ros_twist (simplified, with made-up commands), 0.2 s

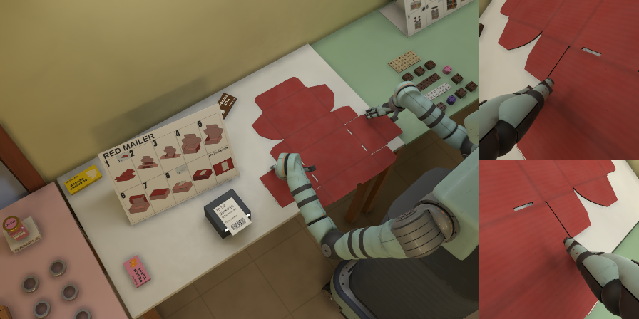R 424 -226 804, -36 -2 -93, 93 3 -36, 24, tips 47 87 62, 22 118 85, 4 130 85. L 486 233 804, -35 11 -93, -89 28 37, 25, tips 46 -87 62, 22 -120 81, 4 -130 84. Base. Camera -19 855 2404, 38 -31 -87, -66 -76 -1

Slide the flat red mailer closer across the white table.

right_twist: {linear: {x: -0.139, y: -0.009, z: 0.001}, angular: {x: 0.00, y: 0.00, z: 0.04}}
right_gripper: {position: 0.024}
right_thumb: {thumb_x: 0.000, thumb_y: 0.000, thumb_z: 0.000}
right_index: {index_x: 0.000, index_y: 0.000, index_z: 0.000}
right_middle: {middle_x: 0.000, middle_y: 0.006, middle_z: -0.002}
left_twist: {linear: {x: -0.143, y: -0.004, z: -0.001}, angular: {x: 0.00, y: 0.00, z: 0.00}}
left_gripper: {position: 0.025}
left_thumb: {thumb_x: 0.000, thumb_y: 0.000, thumb_z: 0.000}
left_index: {index_x: 0.000, index_y: 0.000, index_z: 0.000}
left_middle: {middle_x: 0.000, middle_y: 0.000, middle_z: 0.000}
cmd_vel: {linear: {x: 0.000, y: 0.000}, angular: {z: 0.00}}
